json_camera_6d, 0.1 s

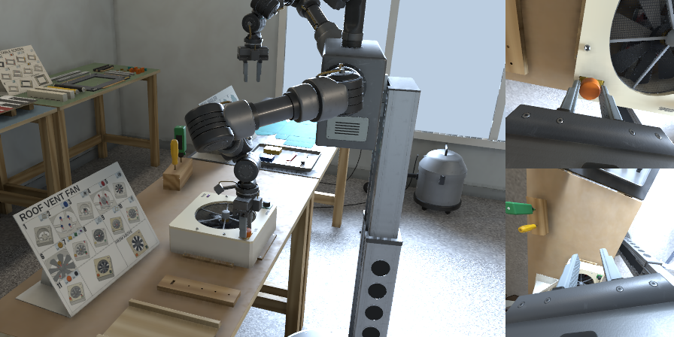R -3 -345 1981, -3 93 37, 98 -5 21, 38. L -22 188 1574, -3 93 38, 32 -35 88, 35. Base. Camera 878, 3 -93 -38
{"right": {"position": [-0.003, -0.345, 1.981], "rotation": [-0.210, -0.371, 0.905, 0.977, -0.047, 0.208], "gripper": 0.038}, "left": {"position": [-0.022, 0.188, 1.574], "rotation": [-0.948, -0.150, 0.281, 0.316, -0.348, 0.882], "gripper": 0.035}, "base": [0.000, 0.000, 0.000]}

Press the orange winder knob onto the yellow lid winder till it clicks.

{"right": {"position": [-0.005, -0.344, 1.980], "rotation": [-0.209, -0.372, 0.904, 0.977, -0.049, 0.206], "gripper": 0.038}, "left": {"position": [-0.023, 0.199, 1.578], "rotation": [-0.948, -0.148, 0.281, 0.316, -0.350, 0.882], "gripper": 0.000}, "base": [0.000, 0.000, 0.000]}
